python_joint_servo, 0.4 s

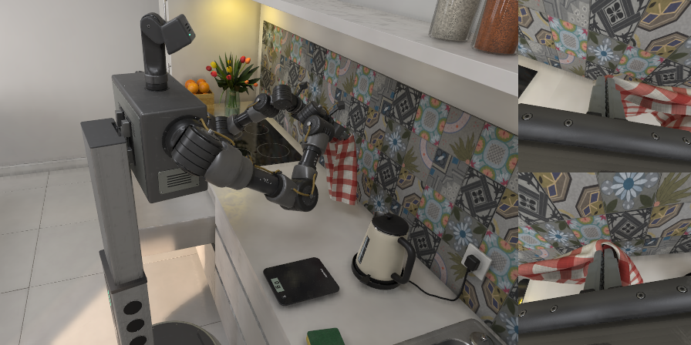R joints 53 5 -28 95 -39 -88 68, 722 -97 741, 85 -1 -53, -1 -100 0, 2. L joints 51 5 -34 97 -8 -88 43, 722 91 744, 85 0 -53, 0 -100 1, 2. Torso joints 942. Base. Camera -237 -1069 1323, 45 74 -50, 87 -49 6
right.servo_j([0.921, 0.079, -0.491, 1.660, -0.686, -1.544, 1.184])
right.gripper.move(0.002)
left.servo_j([0.891, 0.085, -0.594, 1.690, -0.147, -1.538, 0.752])
left.gripper.move(0.002)
torso.move(0.942)
base.move(0.000, 0.000, 0.000)

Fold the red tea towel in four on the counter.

right.servo_j([0.920, 0.079, -0.490, 1.660, -0.687, -1.544, 1.183])
right.gripper.move(0.000)
left.servo_j([0.891, 0.086, -0.596, 1.690, -0.146, -1.539, 0.753])
left.gripper.move(0.000)
base.move(0.000, 0.000, 0.001)
